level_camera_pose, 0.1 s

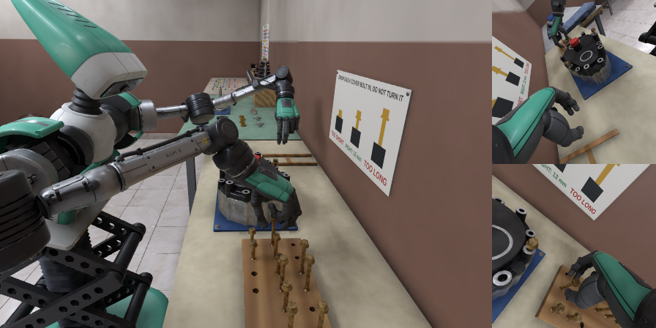R 62 348 530, 5 100 0, 100 -5 3, 24, tips 15 28 124, 24 66 125, 6 67 125, -10 40 66, -21 39 60. L 124 311 993, -1 100 2, -3 -2 100, 30, tips 15 -24 124, 24 -69 125, 6 -69 125, -10 -40 66, -21 -39 60. Base. Camera 429, 0 38 92, 100 -1 0
R516587382505600500600495503024t500500500i500500500m500500500r500500500l500500500 L531578498499600502497498600030t500500500i500500500m500500500r500500500l500500500 B500500500

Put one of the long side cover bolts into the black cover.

R515587382505600500600495503015t500505500i500495500m500495500 Ll501500500
